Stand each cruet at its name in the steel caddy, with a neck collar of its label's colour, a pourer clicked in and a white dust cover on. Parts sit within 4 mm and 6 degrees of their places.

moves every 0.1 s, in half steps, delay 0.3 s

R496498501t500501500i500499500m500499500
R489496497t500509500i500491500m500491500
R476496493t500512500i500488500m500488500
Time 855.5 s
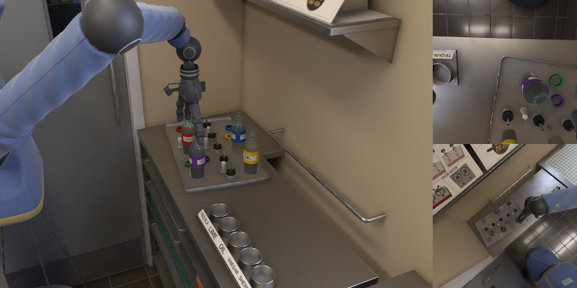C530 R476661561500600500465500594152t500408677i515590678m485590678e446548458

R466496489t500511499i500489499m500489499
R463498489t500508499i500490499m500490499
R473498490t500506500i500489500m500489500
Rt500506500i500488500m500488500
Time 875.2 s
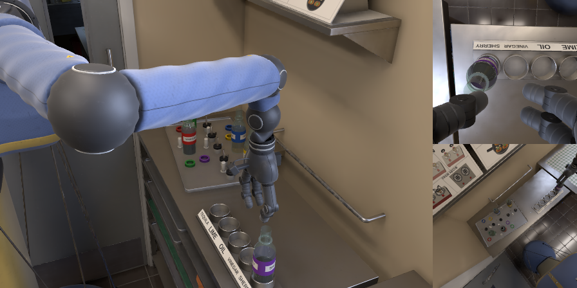C530 R524666465501600503465498594038t500469677i515529678m485529678e457555381

R458498613e564474569
R458496613
R458498613
R458498613500500500500
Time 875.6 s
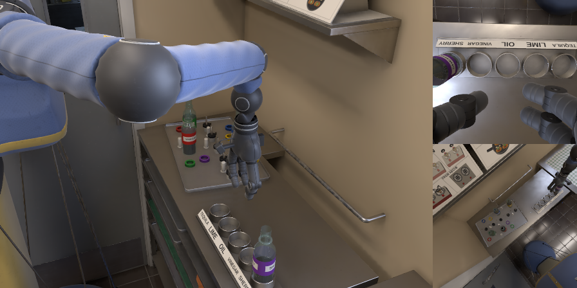C530 R515666488501600502465499594038t500469677i515529678m485529678e470550393

R460498612e563484590
R458496613e560484596
R460496612501500501500e554486596
R458498611
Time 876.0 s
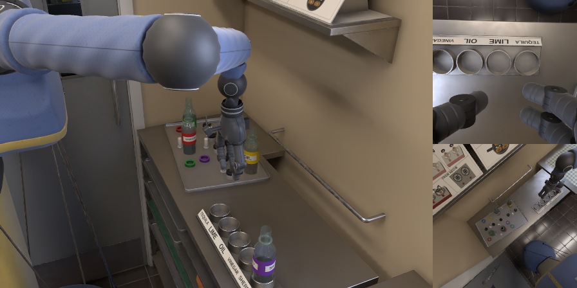C530 R507667512501600502465499594038t500469677i515529678m485529678e484546411

R458498611
R460498612e544500609
R458498613e540498613
R458498613500500500500e534496616
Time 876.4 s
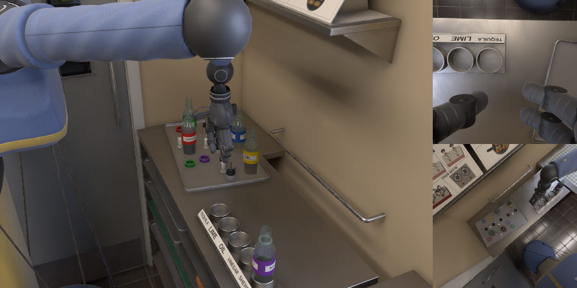C530 R499667535501600501465499594038t500469677i515529678m485529678e497542434

R460498612e529500613
R460498612e523502616
R458496611e518504613
R457498612e512508616
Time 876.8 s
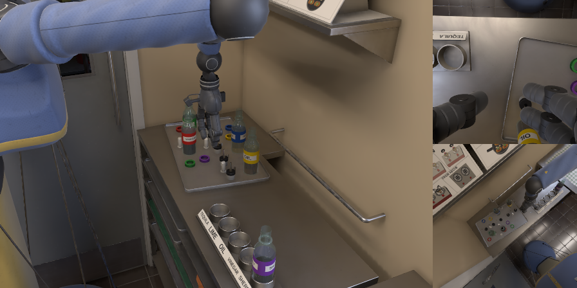C530 R491667558501600501466499594038t500469677i515529678m485529678e506540459

R458498611500500500500e508506612
R460498612e502508615
R460498612e498510610
R458500611e492512610
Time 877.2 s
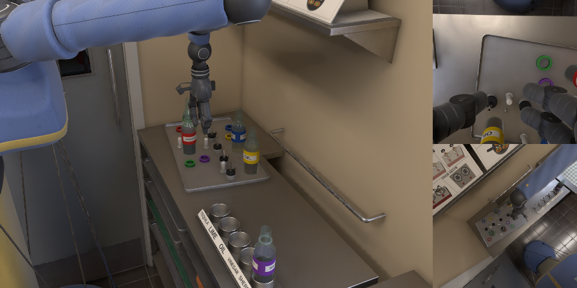C530 R483667581500600500466500594038t500469677i515529678m485529678e511540485

R459498606e488510603
R464498596e486510591
R469498582e485508578
R476498564
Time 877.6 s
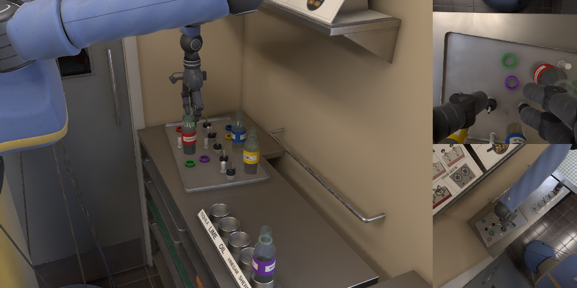C530 R475667605500600500465500594038t500469677i515529678m485529678e510541511

R483498540
R490496518
R496498504
hold
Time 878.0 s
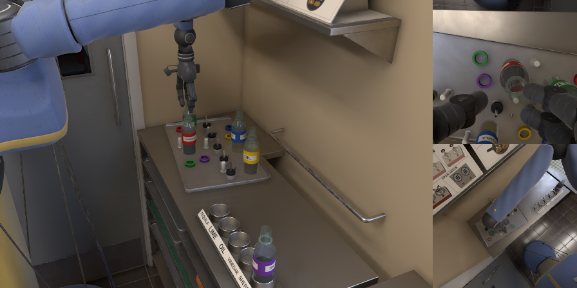C530 R469667622500600500466500594038t500469677i515529678m485529678e507542529

hold
hold
R496510501
R497524500
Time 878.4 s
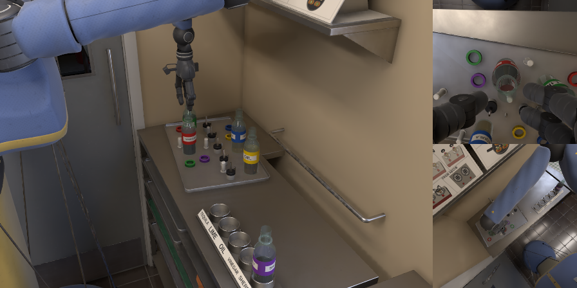C530 R468667624500600500466500594038t500469677i515529678m485529678e506543531

R500534500
R500536500t500505500i500497501m500497501
R499534501t500506500i500496501m500496501
R499530501t500506500i500496500m500495500
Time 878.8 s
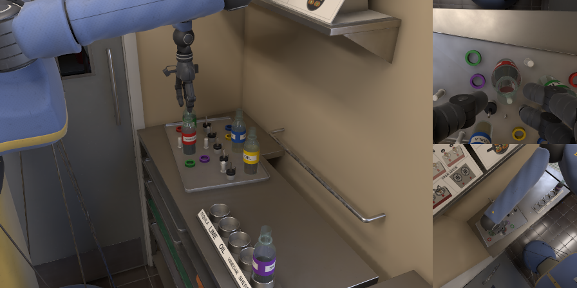C530 R468670624500600500465500594038t500469677i515529678m485529678e506545531

R499522501t500506500i500494500m500494500
R497516500t500506500i500494500m500494500
Rt500506500i500495500m500495500
Rt500506500i500494500m500494500
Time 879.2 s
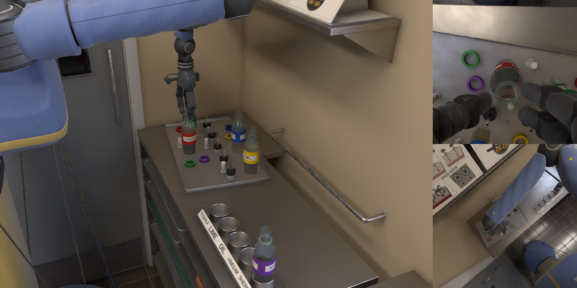C530 R468677624500600500466500594029t500475677i515526678m485526678e507550532

Rt500501500i500494500m500499500
Rt500509496i500493497m500492497
Rt500518491i500487494m500485494
Rt500520491i500487494m500484494
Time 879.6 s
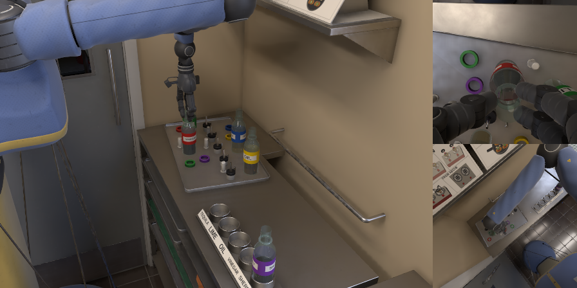C530 R468680624500600500466500594018t500480677i515521679m485521679e507552532

Rt500517493m500486495
Ri500489496
hold
hold
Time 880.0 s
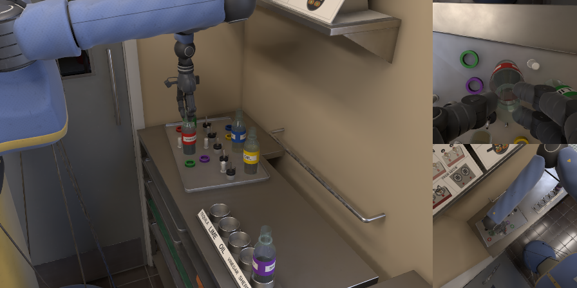C530 R468680624500600501466500594014t500482676i515518678m485520678e507552532

R497476497e499482496
R501454487500502500500e500466483
R511442463500506500500t500518492i500488495m500485494
R521448433500508500500
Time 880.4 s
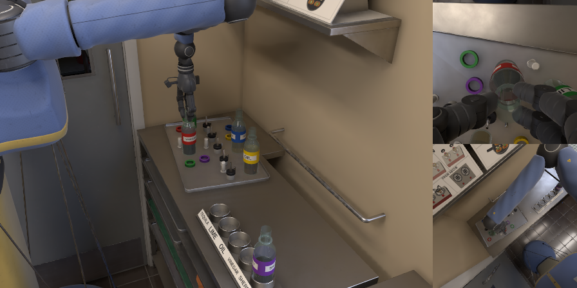C530 R468680624500600501466500594015t500482676i515518678m485520678e507552532

R528460407500510500500t500520490i500486494m500483493
R532472397500510500500t500522489i500484493m500481492e514484392
R532482394499510501500t500523489i500483493m500480492e511488387
R532488397499510501500e507492385
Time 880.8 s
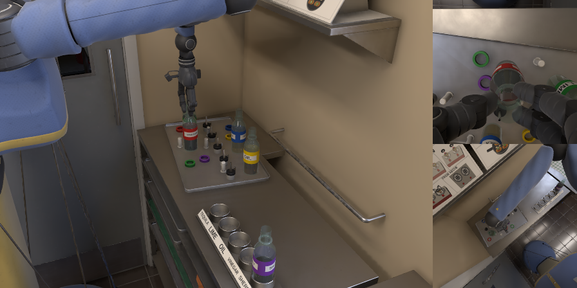C530 R471671616501600501469499595014t500482676i515518678m485520678e509545522

R532490394499510501500e502498381
R532490394499510499500e498498380
R532490394499510499500e492496377
R532492394500510500500e485500376
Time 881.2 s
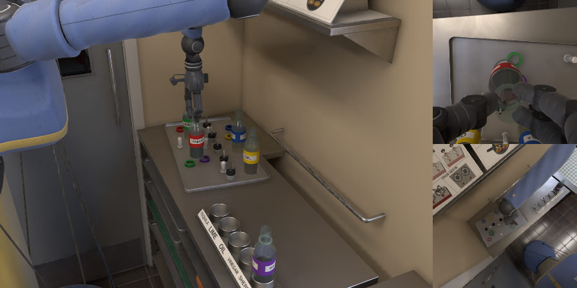C530 R478667594500600501476499597014t500483676i515518677m485520678e511542498

R532490394499510501500e480498378
R535490394500510500500e473502377
R533490395499510499500e470504377
R532490394499512499500e464510377
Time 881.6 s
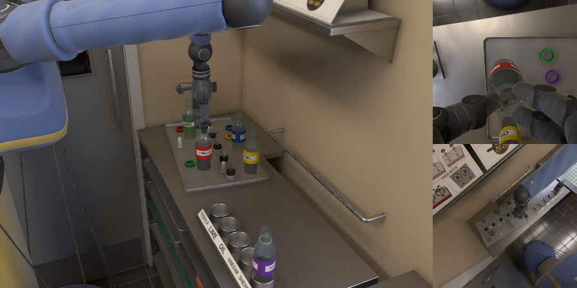C530 R486666571501600502483498599014t500483676i515518677m485520678e509541473

R532488394500512500500e456506380
R533490392500510500500e450508383
R533490392499510501500e447510389
R533490392497510500500e444516391
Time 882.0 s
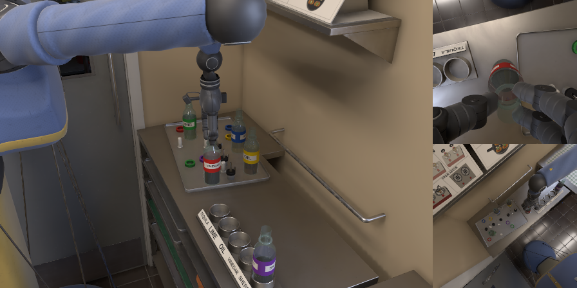C530 R494664549501600502490498600014t500483676i515518677m485520678e503541447

R533490395499510499500e439516391
R532490394499510499500e436516400
R533490392500510500500e432518404
R532490394500510500500e429518407
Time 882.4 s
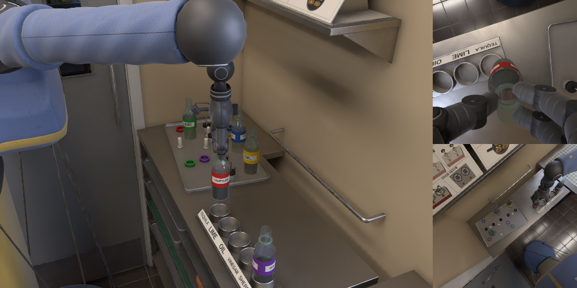C530 R501663526500600502498498600014t500483676i515518677m485520678e492543423

R532490394499512499500
R532490394499512499500
R533492395499510499500
R532498399499510499500e437526438
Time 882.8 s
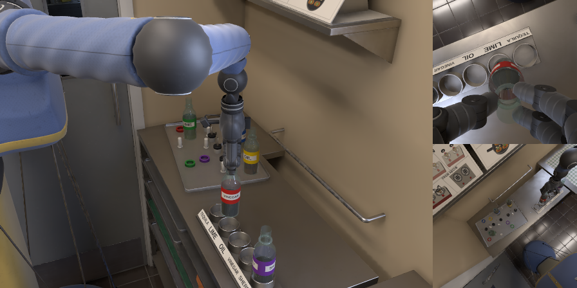C530 R509662503501600503505497600014t500483676i515518677m485520678e477546402

R528508409499508499500e446524449
R524516425499508499500e460520466
R515522450
R508522475
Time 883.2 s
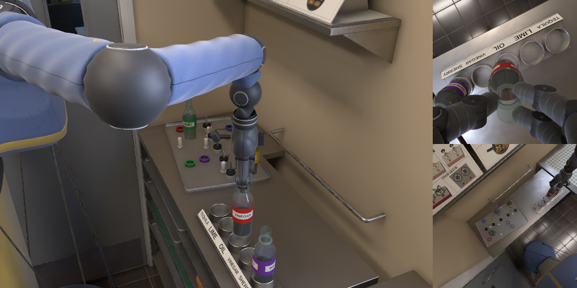C530 R516662481501600503513497599014t500483676i515518677m485520678e463552387

R501514493
R497502500
hold
hold
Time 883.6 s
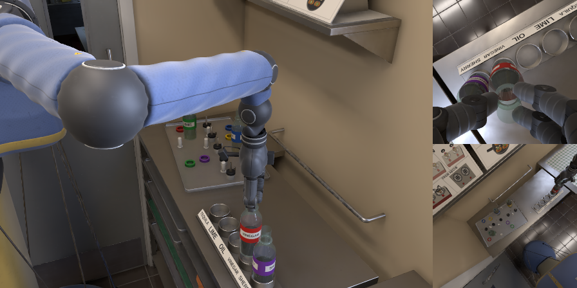C530 R520667469501600503517497599014t500483676i515518677m485520678e458555382

hold
hold
hold
R497496503501500499500
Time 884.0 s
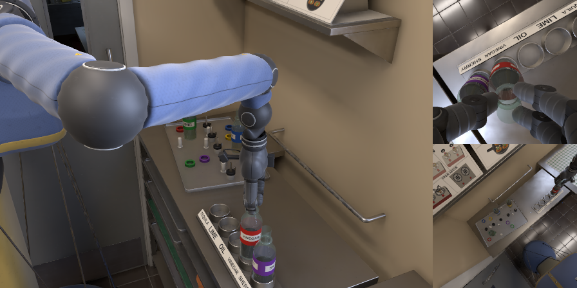C530 R520668469502600502517497599014t500483676i515518677m485520678e457556382

R496498504501500496500
R496502501
R496504501
R496504501
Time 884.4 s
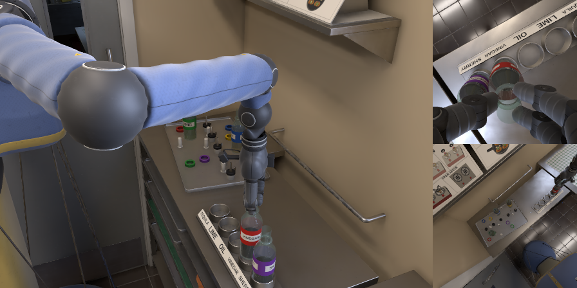C530 R521668469502600503517497599014t500483676i515518677m485520678e457556382

R497506503
R499506501
R499506501
R496506501
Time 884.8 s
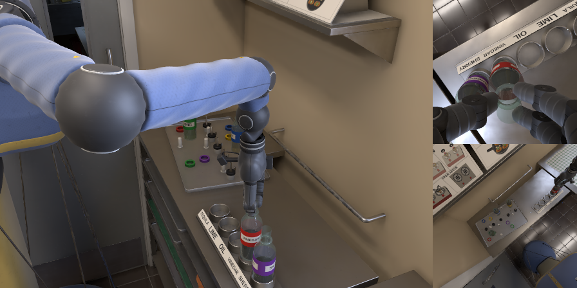C530 R520670469503600503516497599014t500483676i515518677m485520678e457557381

R496506501t500522490m500479491
R496506501
R496506501
R496506501
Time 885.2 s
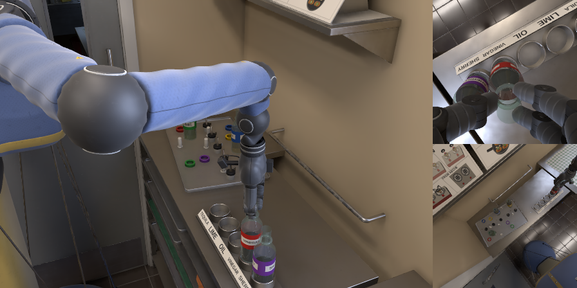C530 R521672469503600503516496599014t500483676i515518677m485520678e457557382

R499506501
R499506501
R499506501
R496506501
